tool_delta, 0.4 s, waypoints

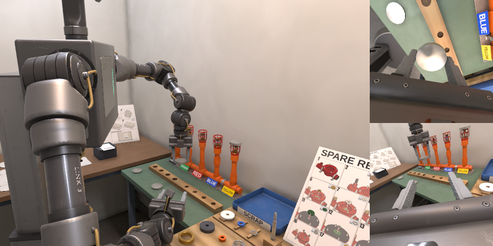R -36 483 836, 19 -1 98, 98 0 -19, 66. L -17 500 1200, 0 100 0, 100 0 -3, 58. Base. Camera 668, 0 25 97, 100 -1 0

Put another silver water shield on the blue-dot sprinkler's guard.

R500500500500500500500 L557603403500500500490 B500500500
